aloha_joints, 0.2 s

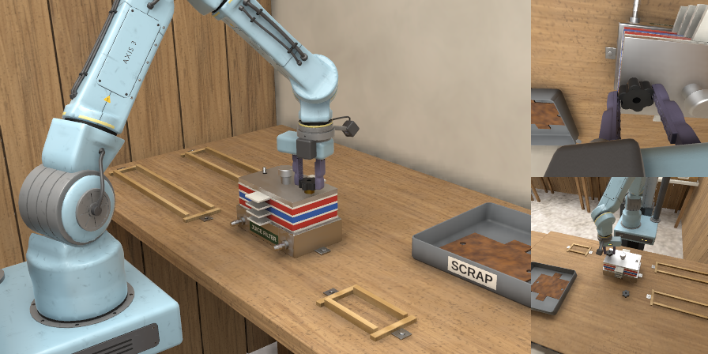R joints -19 32 -32 111 10 51 122, 526 -33 138, 0 0 -100, -31 95 0, 36. Torso joints 522. Base. Camera -273 -1059 634, 52 78 -35, 82 -57 -5
[-0.339, 0.558, -0.554, 1.937, 0.183, 0.890, 2.133, 0.50, 0.522, 0.000, 0.000, 0.000]

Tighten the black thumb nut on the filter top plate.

[-0.286, 0.551, -0.484, 1.922, 0.135, 0.872, 1.943, 0.65, 0.522, 0.000, 0.000, 0.000]
